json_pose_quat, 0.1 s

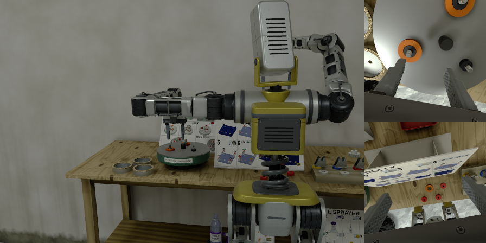R 478 -42 382, 1 0 -100, 0 -100 0, 110. L 363 440 156, 0 -1 -100, -1 -100 1, 60. Base. Camera -1278 116 594, 96 17 -21, 17 -99 -3
{"right": {"position": [0.478, -0.042, 0.382], "rotation": [0.001, -1.000, 0.000, -0.004], "gripper": 0.110}, "left": {"position": [0.363, 0.440, 0.156], "rotation": [0.004, 1.000, -0.004, -0.001], "gripper": 0.060}, "base": [0.000, 0.000, 0.000]}

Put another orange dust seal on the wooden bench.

{"left": {"position": [0.367, 0.466, 0.148], "rotation": [0.001, 1.000, -0.004, 0.000]}}
